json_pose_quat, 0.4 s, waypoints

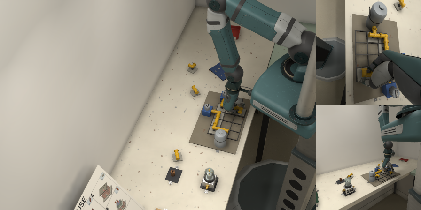R 270 44 842, -21 -56 -80, 28 75 -60, 6, tips 15 32 124, 15 61 125, 7 44 65. Base. Camera -383 1043 2315, 50 -40 -77, -71 -70 -9
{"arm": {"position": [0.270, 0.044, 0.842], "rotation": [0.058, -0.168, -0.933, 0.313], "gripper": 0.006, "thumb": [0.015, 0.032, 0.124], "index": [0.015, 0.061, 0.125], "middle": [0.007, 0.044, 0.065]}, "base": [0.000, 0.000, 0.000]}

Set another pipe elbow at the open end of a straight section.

{"arm": {"position": [0.270, 0.044, 0.836], "gripper": 0.000, "thumb": [0.016, 0.038, 0.123], "index": [0.016, 0.056, 0.124]}}
